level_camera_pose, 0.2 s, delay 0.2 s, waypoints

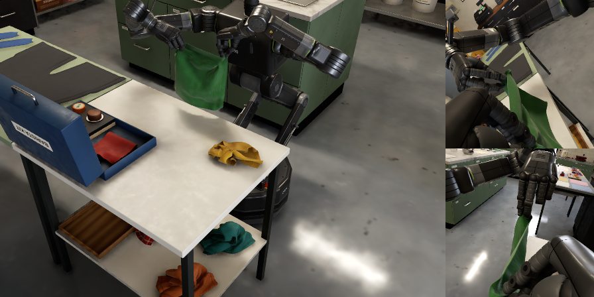R -140 768 1646, 42 86 29, 77 -17 -62, 0, tips 14 40 125, 26 48 125, 4 49 125, -10 43 56, -22 41 51. L 35 753 1560, -17 98 7, 81 17 -55, 0, tips 13 -42 124, 24 -48 125, 6 -50 126, -10 -43 56, -22 -41 51. Base. Camera 1044, 2 61 79, 100 -3 0
R465692661542586529577483438000t500500500i500500500m500500500r500500500l500500500 L509688640483598507581517445000t500500500i500500500m500500500r500500500l500500500 B500500500

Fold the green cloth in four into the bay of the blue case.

R470693669543584533579482441000t504524491i495489495m501490495l501499501 L513689638486599509580517443000t503490496i498504499m500506496l501501501 B500501500
